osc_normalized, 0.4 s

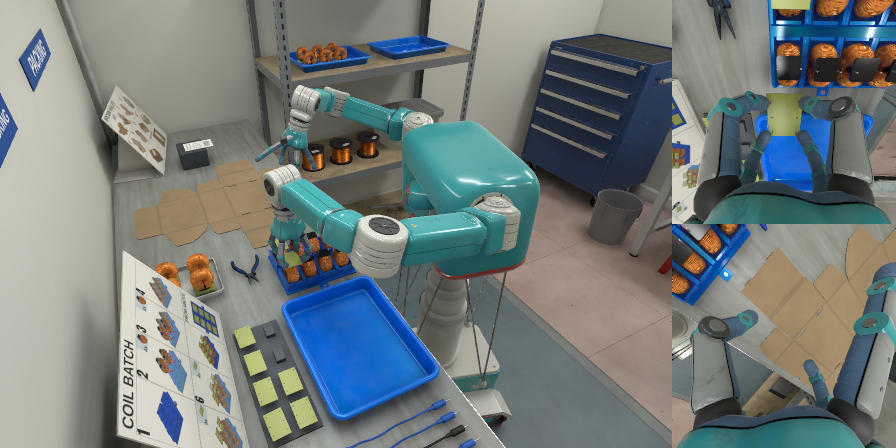R 502 -195 1007, 36 10 -93, 27 -96 0, 75, tips 0 -44 123, 96 0 108, 0 44 123, -96 0 108. L 514 140 929, 0 1 -100, -48 -88 -1, 48, tips 0 30 123, 30 0 123, 0 -31 123, -32 0 123. Base. Camera 510 957 1604, -11 -81 -58, -99 15 -2

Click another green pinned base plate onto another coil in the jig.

[0.000, 0.000, 0.000, 0.000, 0.000, 0.000, -0.20, 0.000, 0.000, 0.000, 0.000, 0.000, 0.000, 0.000, 0.000, 0.000, 0.000, 0.000, 0.000, -0.033, -0.017, -0.011, 0.000, 0.000, 0.000, 0.48, 0.000, 0.000, 0.000, 0.000, 0.000, 0.000, 0.000, 0.000, 0.000, 0.000, 0.000, 0.000, 0.000, 0.000, 0.000]
